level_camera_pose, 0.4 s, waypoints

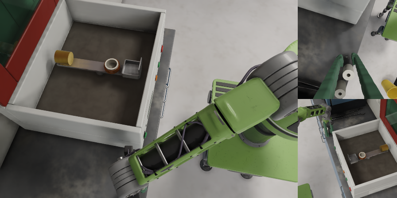R -42 885 71, 0 100 0, 97 0 24, 34. Camera 939, 1 90 43, 100 -1 0
R489721268500600500597500524034

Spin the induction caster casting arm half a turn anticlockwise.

R489730267500600500597500524034
